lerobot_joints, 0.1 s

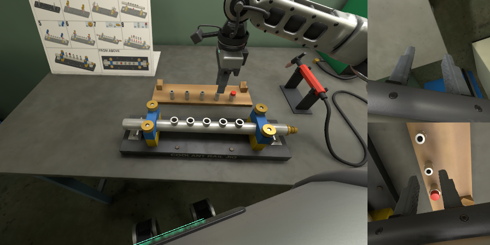R joints 78 54 -71 108 -94 100 -18, 428 -240 75, 0 1 -100, 94 -35 0, 30. L joints 114 72 -86 115 -77 110 -101, 361 331 218, 8 6 -99, -57 82 1, 41. Torso joints 315. Base. Head -17 54. Camera 110 -22 379, 57 -18 -80, -30 -95 0
{"right_j1.pos": 77.5, "right_j2.pos": 54.0, "right_j3.pos": -71.3, "right_j4.pos": 107.6, "right_j5.pos": -94.3, "right_j6.pos": 100.0, "right_j7.pos": -17.8, "right_grip.pos": 27, "left_j1.pos": 114.4, "left_j2.pos": 72.4, "left_j3.pos": -85.9, "left_j4.pos": 115.5, "left_j5.pos": -76.8, "left_j6.pos": 110.4, "left_j7.pos": -100.8, "left_grip.pos": 37, "t1.pos": 315.4, "forward.pos": 0.0, "left.pos": 0.0, "turn_left.pos": 0.0, "pan.pos": -17.4, "tilt.pos": 53.5}

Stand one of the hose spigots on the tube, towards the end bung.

{"right_j1.pos": 76.0, "right_j2.pos": 54.3, "right_j3.pos": -72.1, "right_j4.pos": 107.7, "right_j5.pos": -95.6, "right_j6.pos": 98.1, "right_j7.pos": -18.1, "right_grip.pos": 27, "left_j1.pos": 113.5, "left_j2.pos": 73.0, "left_j3.pos": -86.3, "left_j4.pos": 116.4, "left_j5.pos": -77.6, "left_j6.pos": 109.3, "left_j7.pos": -100.8, "left_grip.pos": 37, "t1.pos": 323.8, "forward.pos": 0.0, "left.pos": 0.0, "turn_left.pos": 0.0, "pan.pos": -17.5, "tilt.pos": 53.5}
